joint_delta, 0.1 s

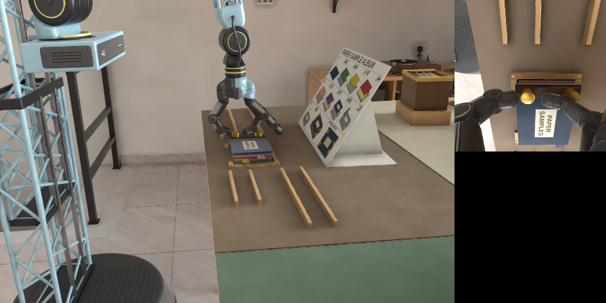R joints 9 44 3 127 -17 9 9, 550 -54 46, 0 -1 -100, 100 3 0, 32, tips 0 -29 158, 30 125 156, 0 27 160, -30 125 157. Torso joints 665. Camera 526 -1330 448, -1 94 -34, 100 -1 -3

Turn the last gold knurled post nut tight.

R545503550499327516361501t500500500i500500500m500501500r500500500
